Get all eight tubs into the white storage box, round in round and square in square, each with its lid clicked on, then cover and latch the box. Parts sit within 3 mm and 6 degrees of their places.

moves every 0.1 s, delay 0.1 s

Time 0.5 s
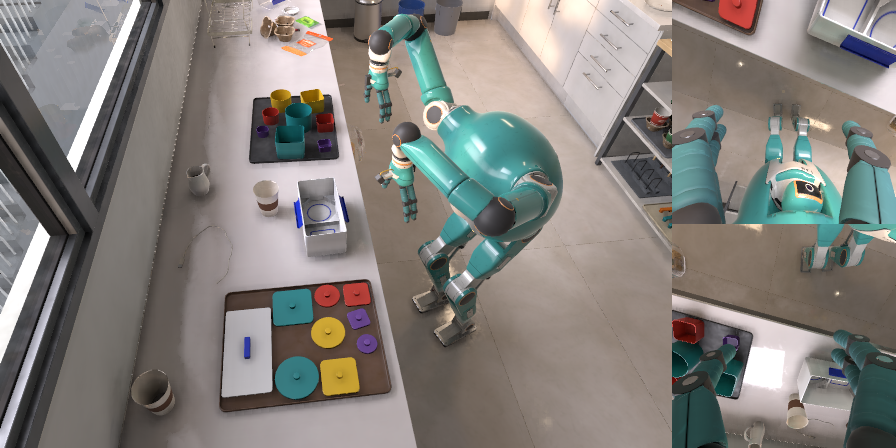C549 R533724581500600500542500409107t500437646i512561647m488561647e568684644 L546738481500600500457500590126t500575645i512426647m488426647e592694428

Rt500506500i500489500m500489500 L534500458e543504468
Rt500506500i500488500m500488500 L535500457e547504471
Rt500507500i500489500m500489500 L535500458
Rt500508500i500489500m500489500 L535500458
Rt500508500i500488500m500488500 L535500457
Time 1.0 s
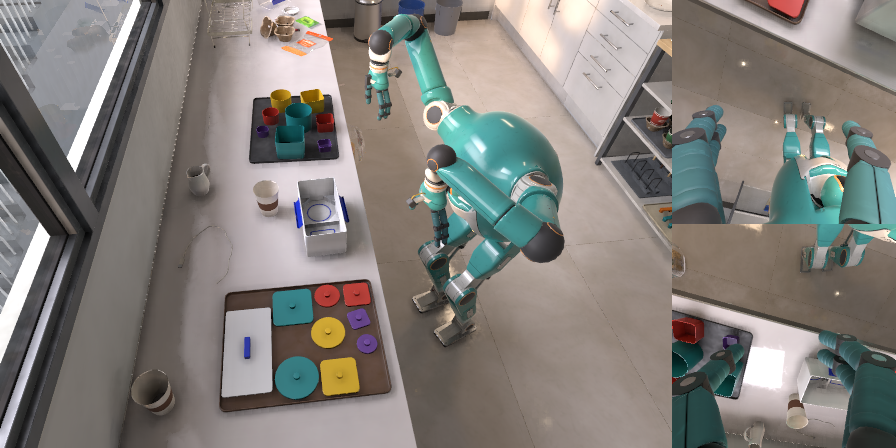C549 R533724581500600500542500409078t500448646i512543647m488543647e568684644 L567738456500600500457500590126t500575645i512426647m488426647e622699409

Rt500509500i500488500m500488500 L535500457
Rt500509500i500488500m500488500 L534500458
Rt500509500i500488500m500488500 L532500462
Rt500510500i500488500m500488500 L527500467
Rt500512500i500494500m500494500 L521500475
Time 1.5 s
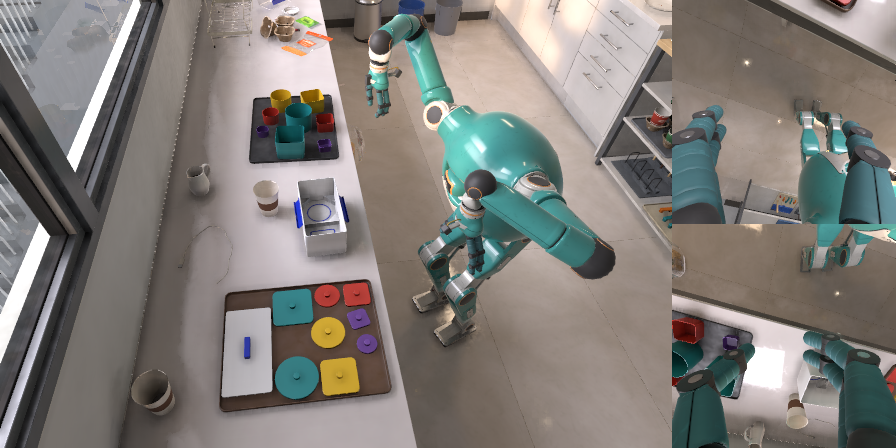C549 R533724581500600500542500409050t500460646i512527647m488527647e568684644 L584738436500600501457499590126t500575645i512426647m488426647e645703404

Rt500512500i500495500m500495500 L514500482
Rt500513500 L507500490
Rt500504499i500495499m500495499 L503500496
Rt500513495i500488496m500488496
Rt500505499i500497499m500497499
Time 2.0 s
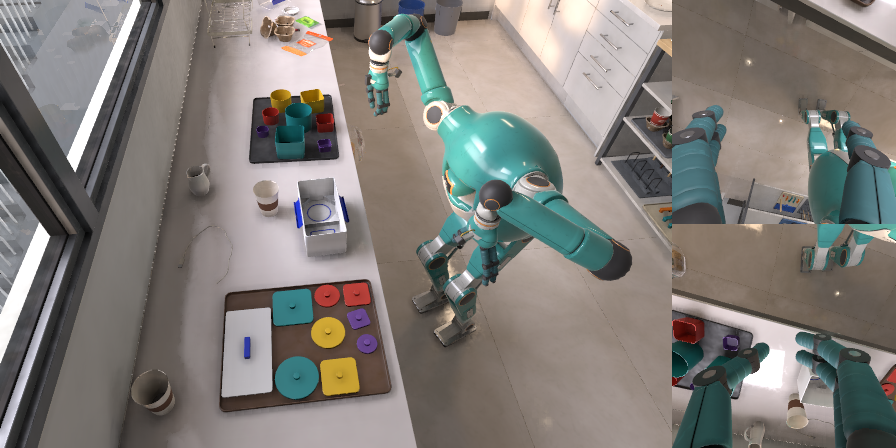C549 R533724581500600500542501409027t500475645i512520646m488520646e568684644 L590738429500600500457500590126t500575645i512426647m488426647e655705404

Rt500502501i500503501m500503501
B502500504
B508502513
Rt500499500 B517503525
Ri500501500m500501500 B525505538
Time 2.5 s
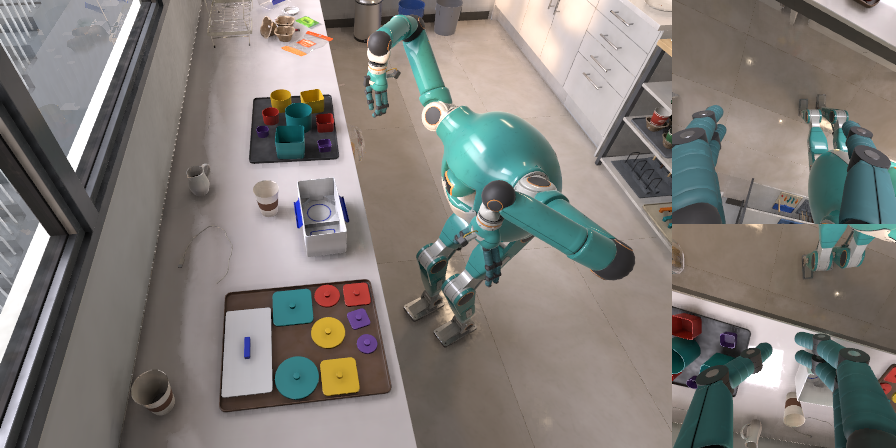C549 R530724577499600500545501411025t500478646i512520647m488520647e565684642 L591737427500600500454500589126t500575645i512426647m488426647e656705404

B532507549
B537509558
B542510566
B545511571
B547511574
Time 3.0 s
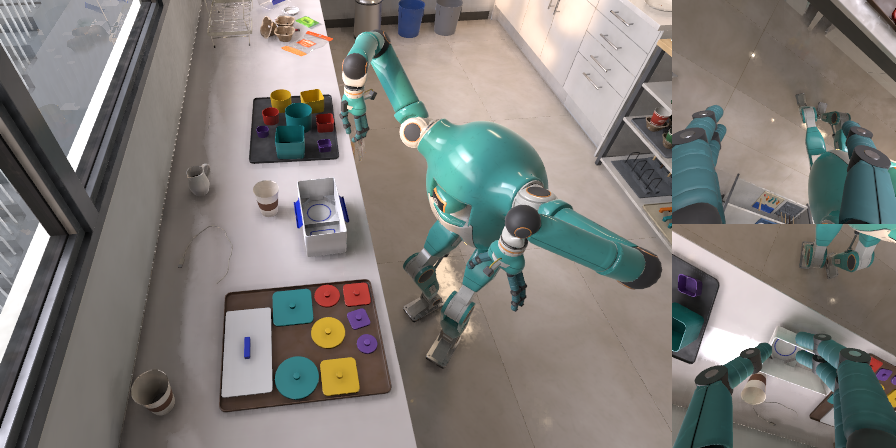C549 R510724541499600500563501422026t500478645i512521647m488521647e533684615 L601738407500600500437500577126t500575645i512426647m488426647e668705398

B548511575
B547511574
B544511570
B540510564
B535508556
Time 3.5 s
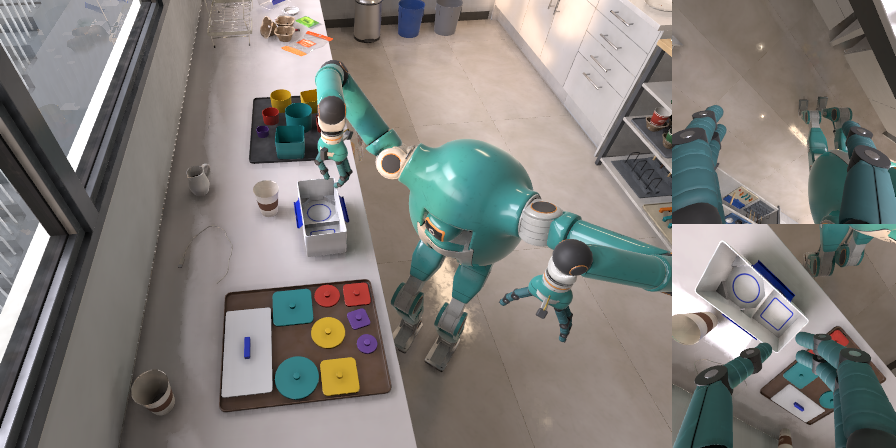C549 R495724483499600501583501444026t500478645i512521647m488521647e493684556 L622738382500600500416500555126t500575645i512426647m488426647e691705395

B529506547
B523505535
B515503523
B506501511
hold
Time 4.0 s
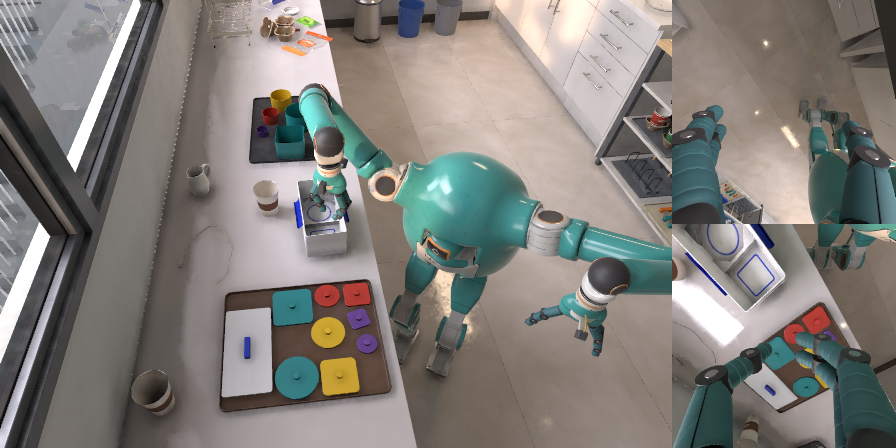C549 R495724459499600501589501454026t500478645i512521647m488521647e484684531 L633738375500600501411500545126t500575645i512426647m488426647e700705396

hold
hold
hold
hold
hold
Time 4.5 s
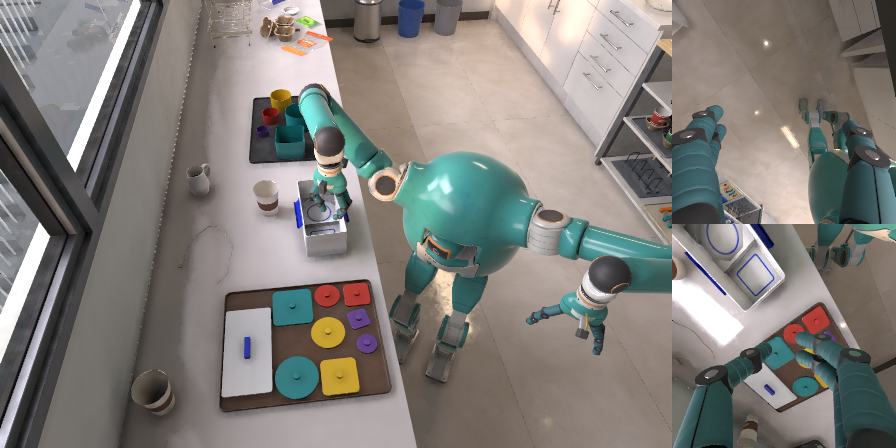C549 R495724460499600500589501454026t500478645i512521647m488521647e484684532 L633738375500600500411500545126t500575645i512426647m488426647e700705396

hold
hold
R499501499
R497502499499500498500
R494503498497499497500
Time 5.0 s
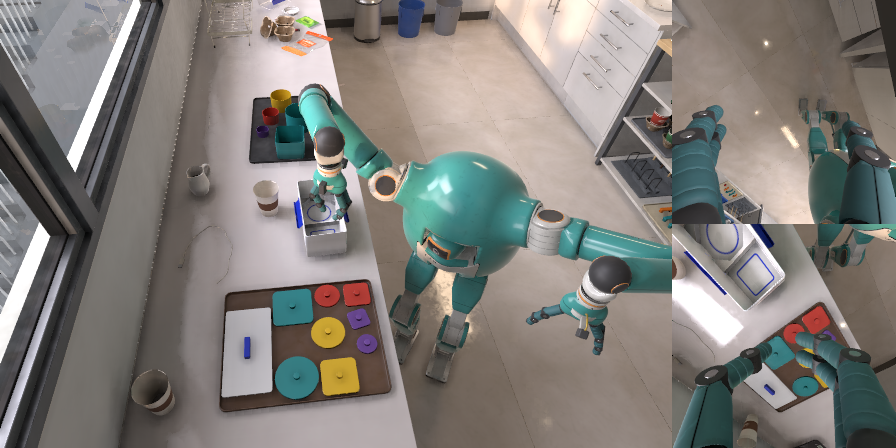C549 R495724460500600500589499454026t500478645i512521647m488521647e483685532 L633738375500600500411500545126t500575645i512426647m488426647e700705396

R492504497496499496500e490513503
R491506495496499495500
R491508493495498494500
R490511490495497494500
R491513487495496493500e480525492
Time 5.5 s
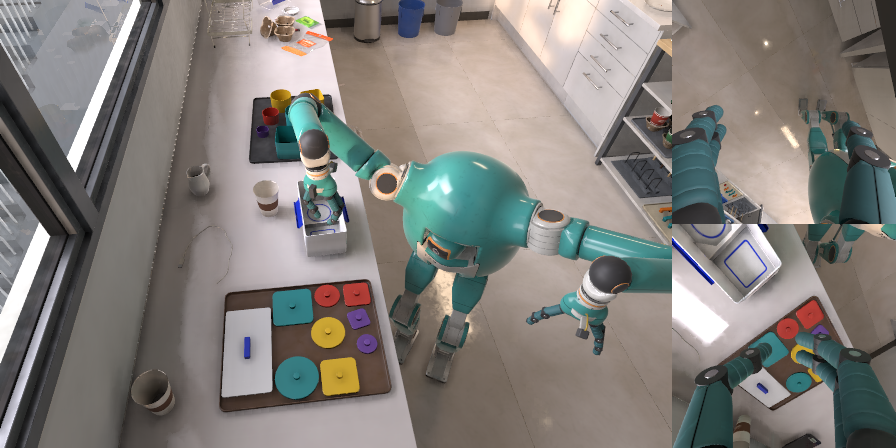C549 R490728457509599492590488457026t500478645i512521647m488521647e477692533 L633738376500600500411500545126t500575645i512426647m488426647e700705396

R493515483495494493500e477529487
R496517479495492493500e478528482
R500518475496491493500
R505517472497490495500e481524470
R510518469498488496500e483521465
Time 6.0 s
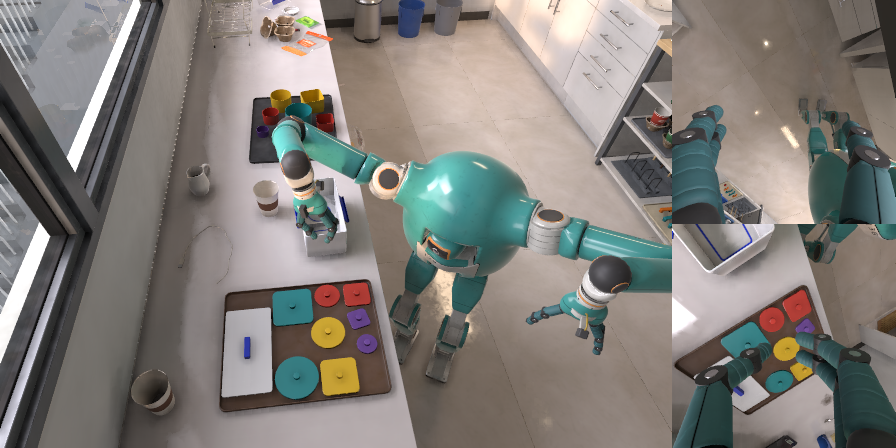C549 R489738444525596487592472474026t500478645i512521647m488521647e464709521 L633738376500600500411500545126t500575645i512426647m488426647e700705396

R515516466498486497500e487515461
R520515465498486499500e491510457
R523514466499485502500e495505454
R526512468500485504500e499499455
R527511470500485505500e503495456
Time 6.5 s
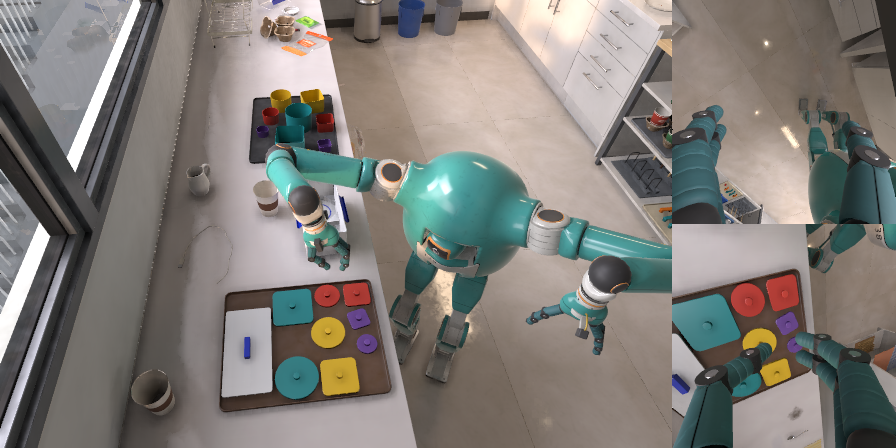C549 R499745428529595492596471498026t500478645i512521647m488521647e460714501 L633738376500600500411500545126t500575645i512426647m488426647e700705396

R527509473500485507500e506491459
R526508476500486508500e510488460
R524506479500488509500e512485465
R520505483500489509500e513485470
R517503486499490509500e514483475
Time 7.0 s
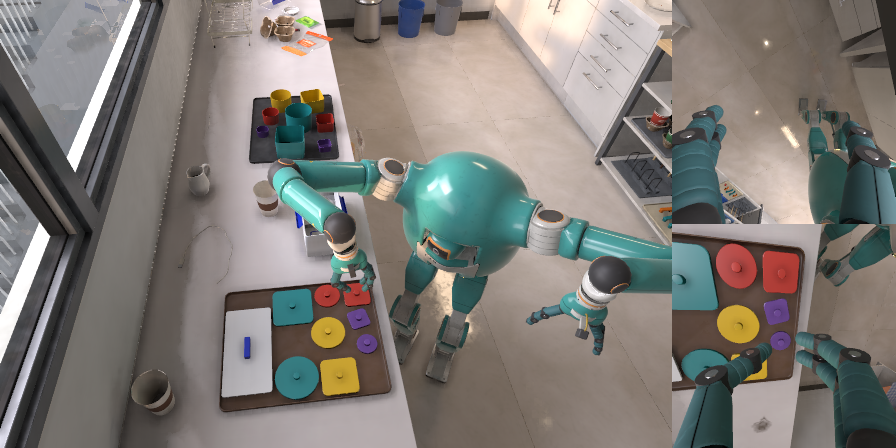C549 R513750414516599499596485523026t500478645i512521647m488521647e464709478 L633738375500600500411500545126t500575645i512426647m488426647e700705396

R514504489500492509500e513484480
R511502491500493508500e513485483
R508502492500495506500e510489488
R505501495499497504500e507493492
R503500498499498502500e504496496
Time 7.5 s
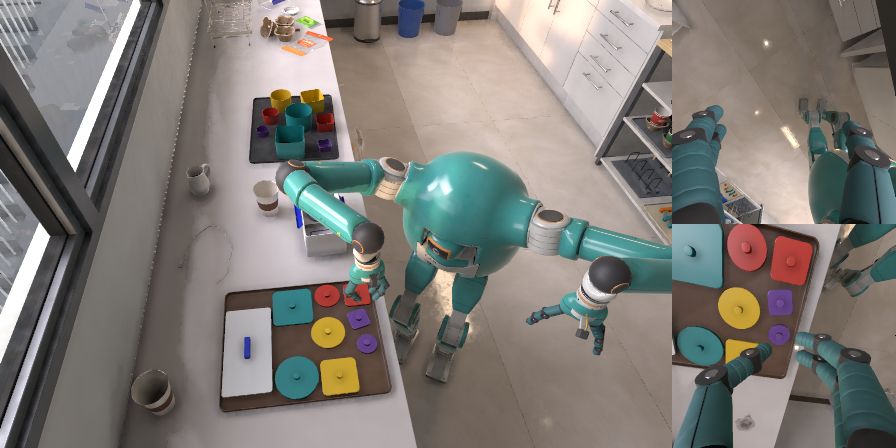C549 R519751409501600500593499536026t500478645i512521647m488521647e472700467 L633738375500600500411500545126t500575645i512426647m488426647e700705396

R501500500500499501500
hold
hold
R500512500
R500525500
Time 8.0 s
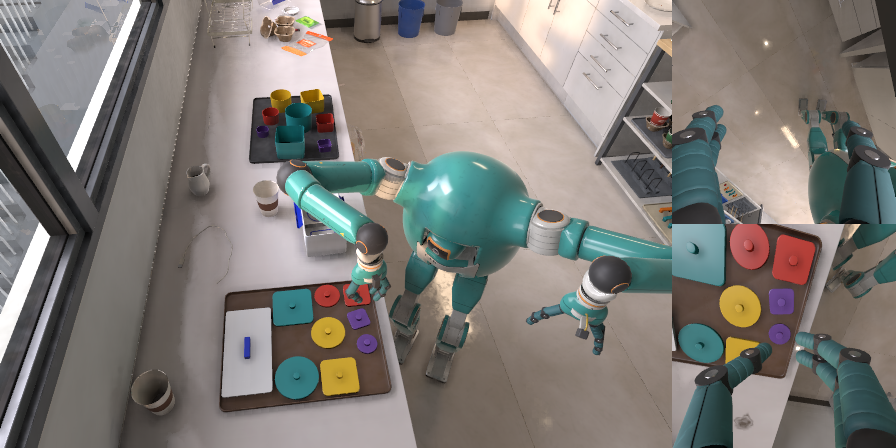C549 R519752409500600500593500537026t500478645i512521647m488521647e473700466 L633738376500600500411500545126t500575645i512426647m488426647e700705396

R500537499
R500544499
R500545500e495517497
R500541500e496515497
R500531500e498513496
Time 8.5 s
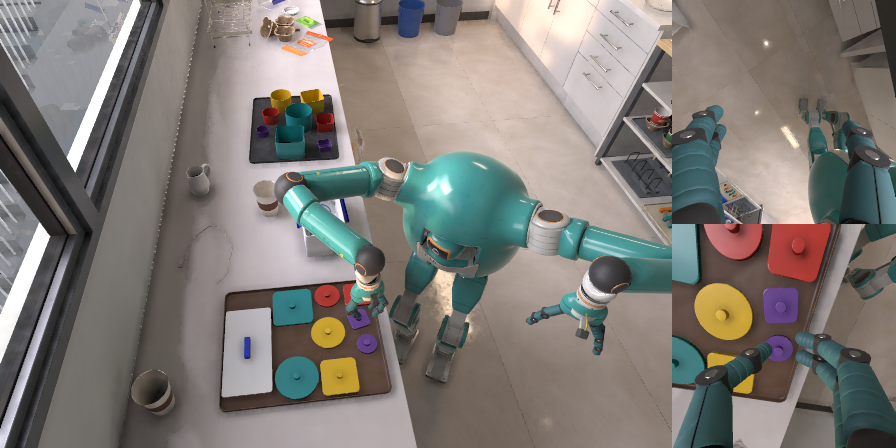C549 R519773409500600500593500537026t500478645i512521647m488521647e470708464 L633738376500600500411500545126t500575645i512426647m488426647e700705396

R500521500e499509497
R500512500e499505499
R500505500e499501501
R500502500
hold
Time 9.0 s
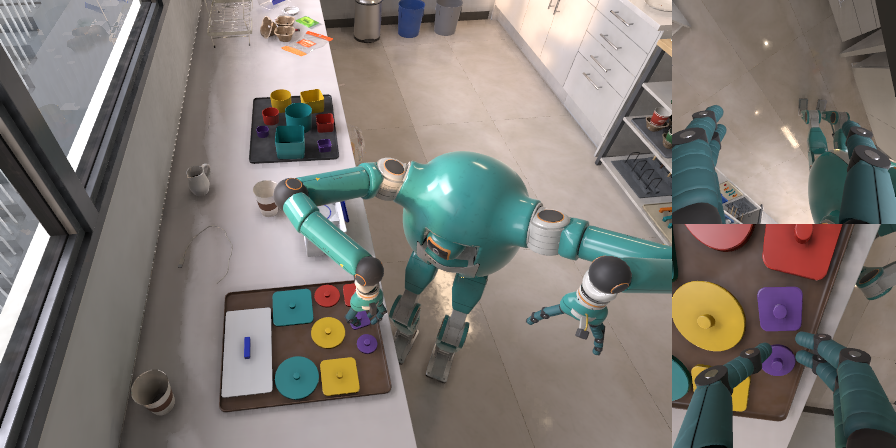C549 R519782409500600500593500537026t500478645i512521647m488521647e470712463 L633738376500600500411500545126t500575645i512426647m488426647e700705396

hold
hold
R494503510500501500500
R489506518500502500500
R489510519500502500500
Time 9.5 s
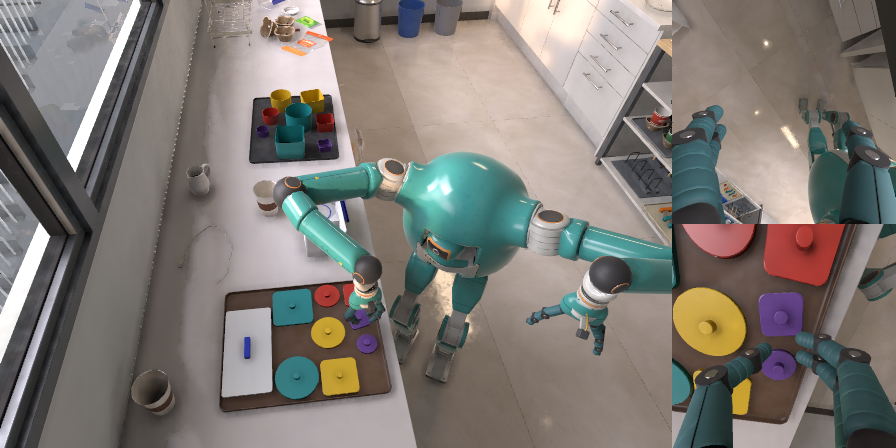C549 R517783412500600500593500536026t500478645i512521647m488521647e467713467 L633738375500600500411500545126t500575645i512426647m488426647e700706396

R492514514500502500500
R496514507
R499510502
R500507501
R500504500
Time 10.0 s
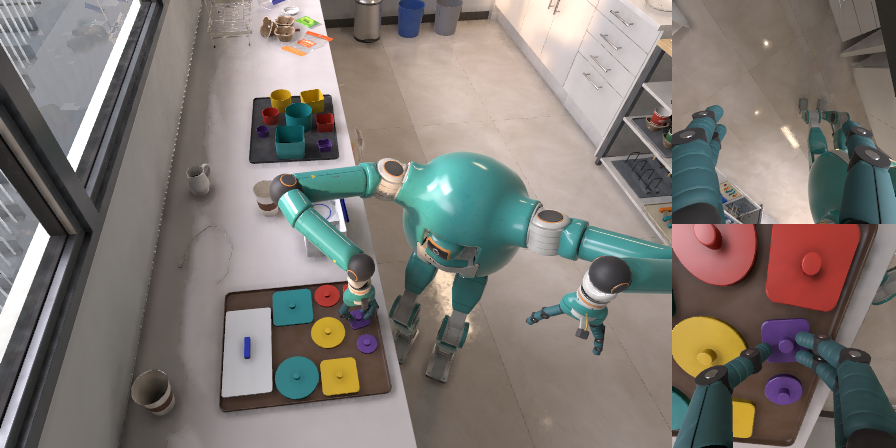C549 R515789416500600500594500534026t500478645i512521647m488521647e465715470 L633738375500600500411500545126t500575645i512426647m488426647e700706396

R500502499
hold
hold
R500502500
R500504500
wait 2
Rt500504500i500496500m500495500
hold
Ri500495500
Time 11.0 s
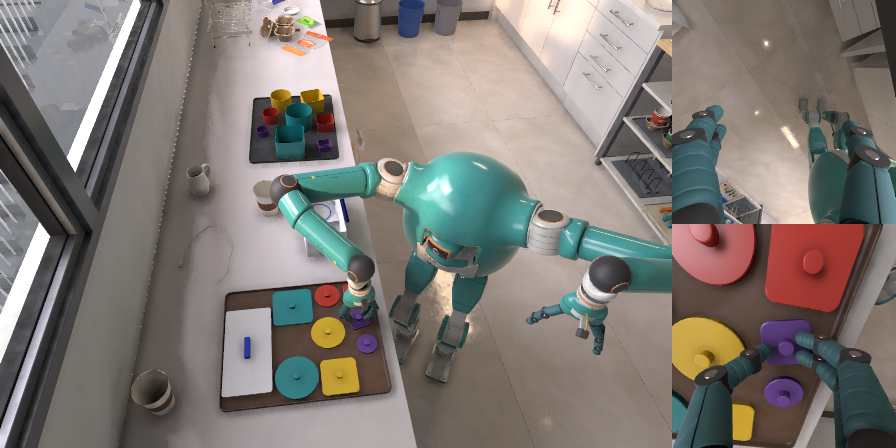C549 R515790416500600500594500534025t500478645i512521646m488520646e465716470 L633738376500600500411500545126t500575645i512426647m488426647e700706396

Rt500505500i500495500m500495500
Ri500495500m500495500
Rt500504500i500495500m500495500
Rt500505500i500495500m500495500
Rt500505500i500501500m500495500
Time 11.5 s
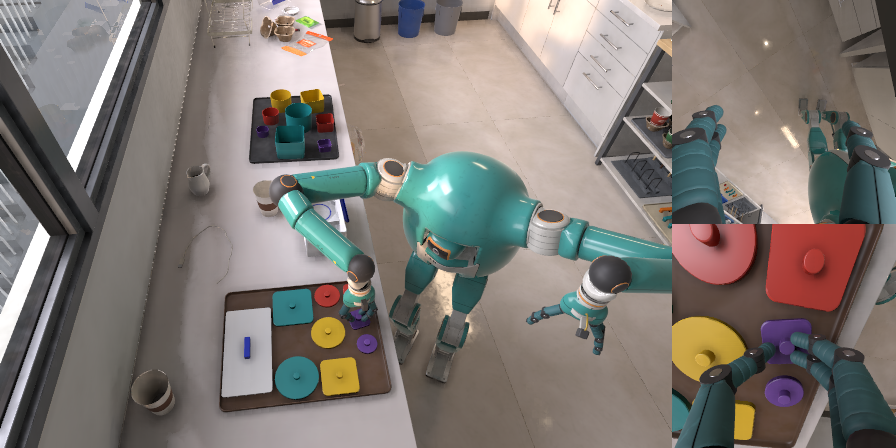C549 R515789416500600500594500534015t500482645i512515647m488514647e465716470 L633738376500600500411500545126t500575645i512426647m488426647e700706396

Rt500505500i500501500m500500499
Rt500506500
Rm500501500
Rt500505500
Rt500503499i500496499m500497499
Rt500509496i500491497m500491497
Rt500515492i500486494m500486494
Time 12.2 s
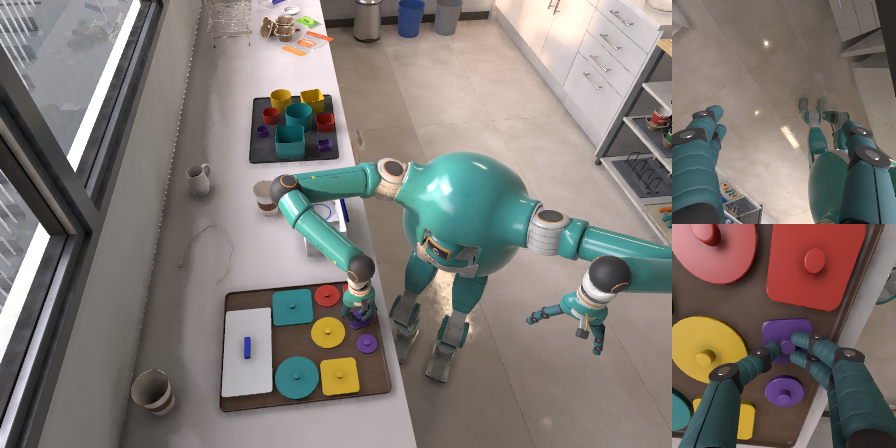C549 R515790416500600500594501534008t500489645i512515647m488513646e465716470 L633738376500600500411500545126t500575645i512426647m488426647e700706396

Rt500517491i500485494m500486494
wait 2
R501492501
R501479502
R500464500e502483506
R500456500e504478506
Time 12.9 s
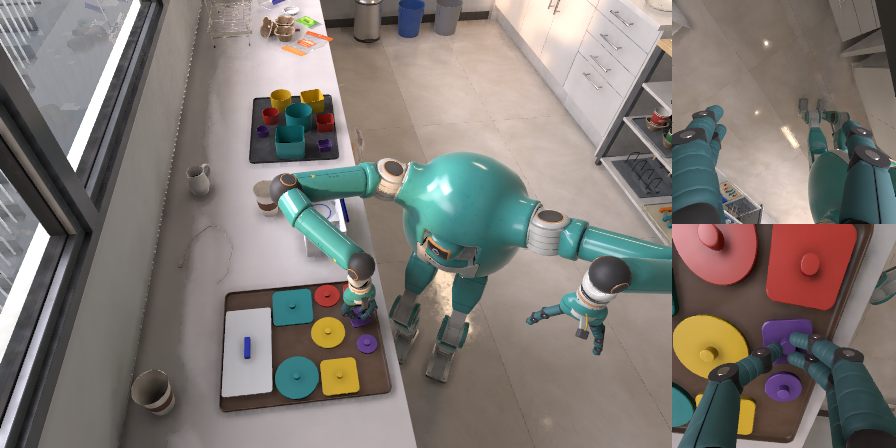C549 R515785416500600500594500534006t500490644i512514646m488511646e465714471 L633738375500600500411500545126t500575645i512426647m488426647e700706396

R500452500e504478507
R500452501e504480507
R500457500
R500467500
R500482500
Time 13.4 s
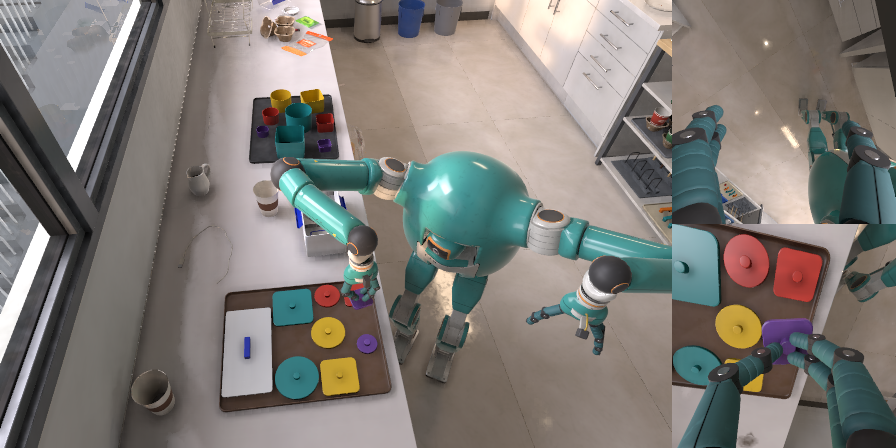C549 R515759416500600500594500534005t500490644i512514646m488511646e468702474 L633738376500600500411500545126t500575645i512426647m488426647e700705396

hold
R500500500
hold
hold
B499498496
B498495488
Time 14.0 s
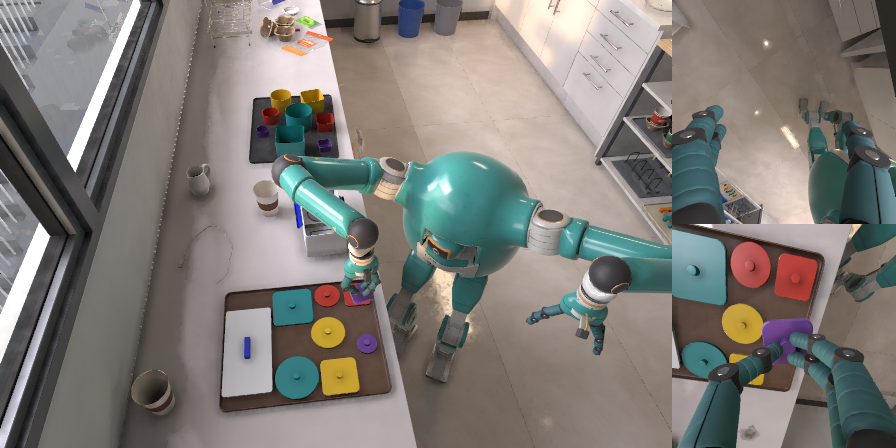C549 R515756416500600500594500534005t500490644i512514646m488511646e468702474 L633738376500600500411500545126t500575645i512426647m488426647e700705396

B496491479
B494487470
B492484463
B491481456
B490478448
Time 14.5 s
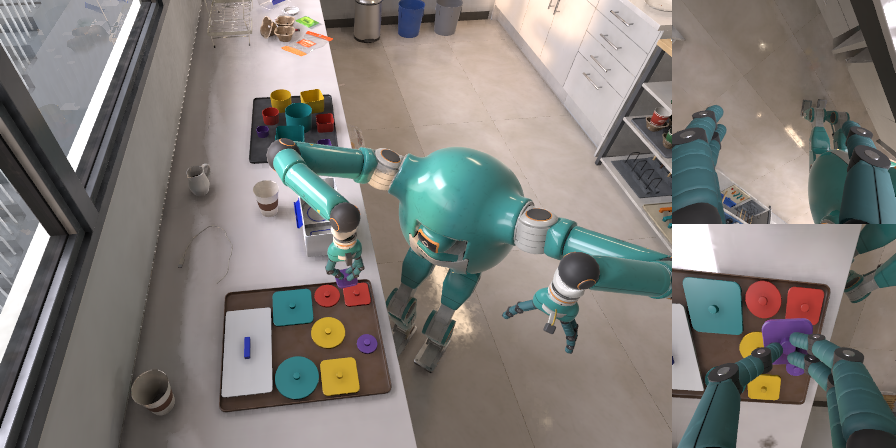C549 R503756432500600500597500524005t500490644i512514646m488511646e463702491 L616738378500600500416500554126t500575645i512426647m488426647e687705392

B489475441
B487473436
B485471432
B484470427
B484468423
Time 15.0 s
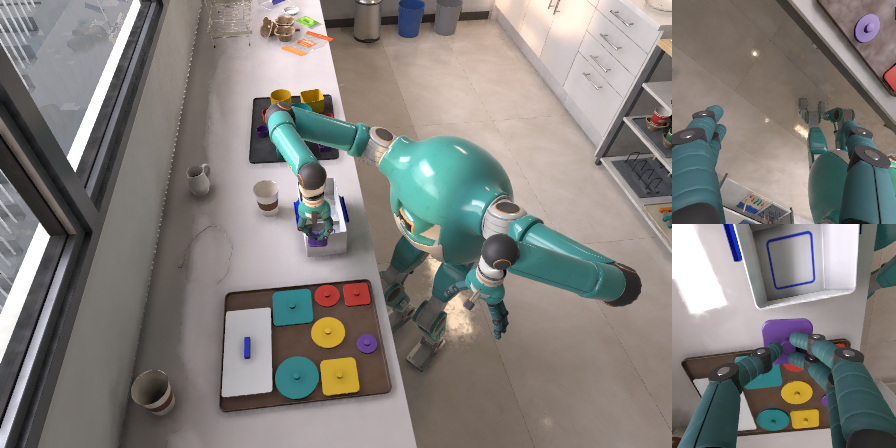C549 R482756470500600500600500500005t500490644i512514646m488511646e458702535 L579738392500600500431500572126t500575645i512426647m488426647e653705388

B484467421
B483467420
B483466419
B483466419
B483467420
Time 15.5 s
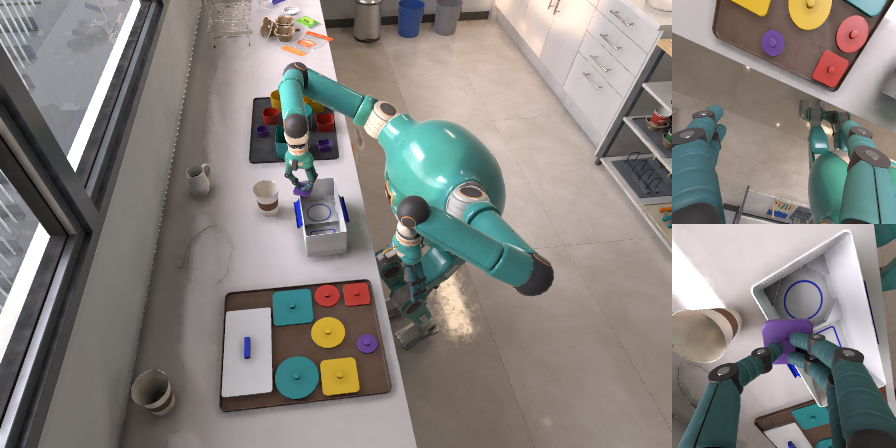C549 R470756524500600500595500470005t500490644i512514646m488511646e466702593 L539738420500600500456500590126t500575645i512426647m488426647e608705394

B483468422
B484469425
B485470429
B487472434
B488474439
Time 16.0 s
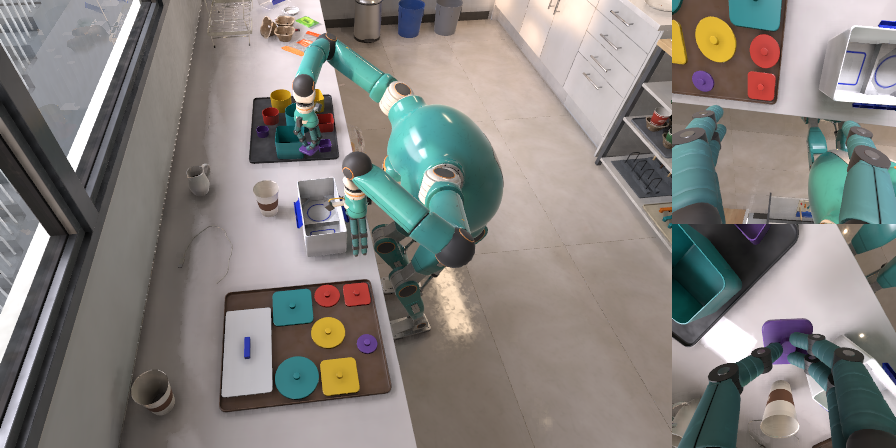C549 R475756581500600500581500442005t500490644i512514646m488511646e496702653 L508738461501600500486500599126t500575645i512426647m488426647e563705417

B489477445
B490480452
Rt500515493i500485495 B492483459
B494486467
B496489475
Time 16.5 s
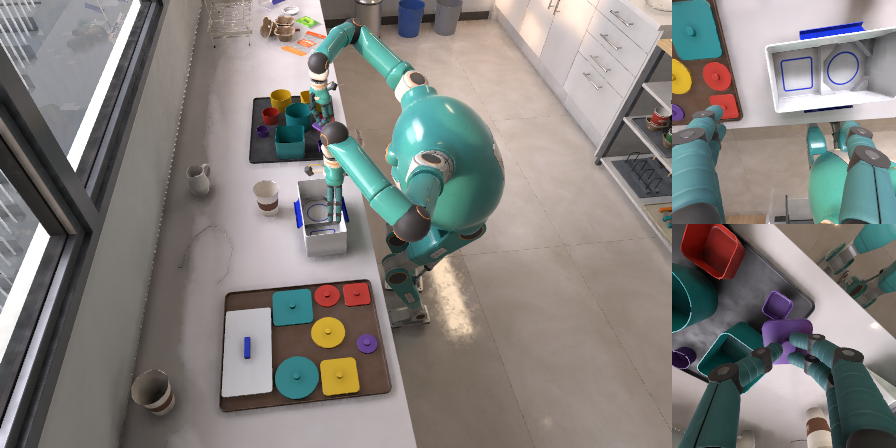C549 R485756609500600500571500429005t500490645i512514646m488511646e515702675 L498738485500600500502500600126t500575645i512426647m488426647e546705432

B497493484
B498497492
hold
hold
hold
